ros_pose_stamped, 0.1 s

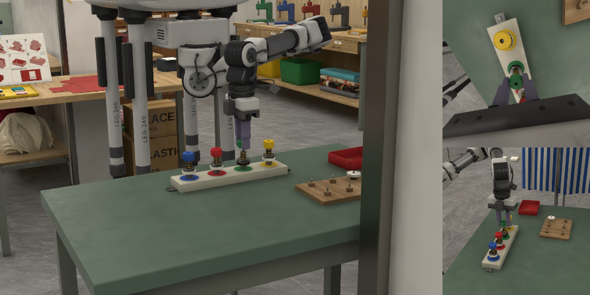R 605 -74 93, 1 0 -100, 99 -14 1, 26. Base. Camera 1895 -846 500, -84 46 -27, 49 87 -3
pose: {position: {x: 0.6048, y: -0.0738, z: 0.0935}, orientation: {x: 0.754, y: 0.656, z: 0.004, w: 0.001}}
gripper: {position: 0.0263}
base: {forward: 0.0000, left: 0.0000, turn_left: 0.000}

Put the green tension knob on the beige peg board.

pose: {position: {x: 0.6172, y: -0.0674, z: 0.1015}, orientation: {x: 0.755, y: 0.656, z: 0.005, w: 0.001}}
gripper: {position: 0.0155}
base: {forward: -0.0001, left: -0.0001, turn_left: 0.000}
